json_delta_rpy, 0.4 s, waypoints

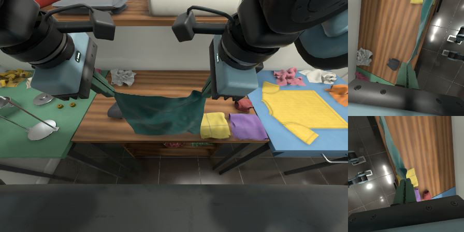R 411 -81 1075, 34 10 -94, 94 -4 34, 2. L 411 161 1076, 34 -10 -94, -94 -5 -33, 1. Base. Head 0 54. Camera 198 0 1270, 58 0 -81, 0 -100 0

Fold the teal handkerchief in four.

{"right": {"position": {"x": -18.7, "y": -0.8, "z": -28.4}, "rotation": {"roll": 0.3, "pitch": 4.5, "yaw": 0.5}, "grip": 0.04}, "left": {"position": {"x": -18.7, "y": 0.9, "z": -28.5}, "rotation": {"roll": 0.0, "pitch": 4.9, "yaw": -0.5}, "grip": 0.00}, "head": {"pan": -0.1, "tilt": -0.1}}
